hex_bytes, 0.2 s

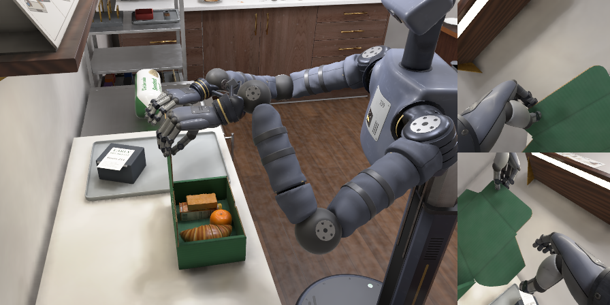R -179 598 1058, -55 73 -40, -48 -67 -57, 80, tips 15 -1 124, 21 94 125, 4 94 125, -13 95 122, -28 94 107. L -131 516 815, -49 86 -9, 85 50 15, 5, tips 15 -35 125, 21 -54 126, 4 -55 125, -13 -54 122, -27 -58 110. Base. Camera 833, 0 54 84, 100 -1 0

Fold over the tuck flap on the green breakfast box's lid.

73D8B29757A68089B32B48008008008008008008008008008008008008008008007FE8837D08E98097FDFE67FD7ED7FF8038047FC7F37F58017FE82A7F77FB8117F4800800800
